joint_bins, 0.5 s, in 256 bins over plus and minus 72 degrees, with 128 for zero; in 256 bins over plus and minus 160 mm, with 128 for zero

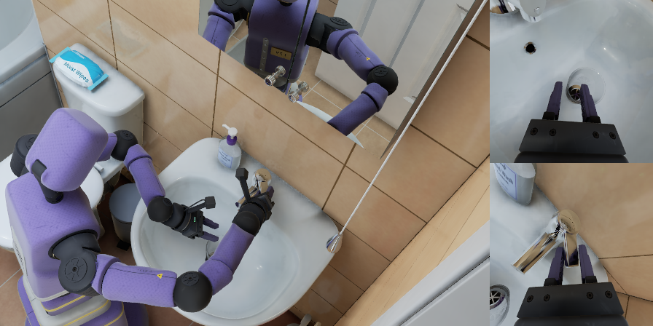R joints -58 133 55 87 -64 16 -57, 546 -136 234, 68 50 -53, 72 -32 62, 23. L joints 75 7 -88 104 -161 72 73, 403 -133 127, 66 -42 -62, -50 -87 6, 28. Torso joints 236. Camera 42 -630 1494, 34 40 -85, 86 -50 11

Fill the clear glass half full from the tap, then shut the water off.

128 128 128 128 128 128 128 0 123 122 126 109 124 114 126 104 128
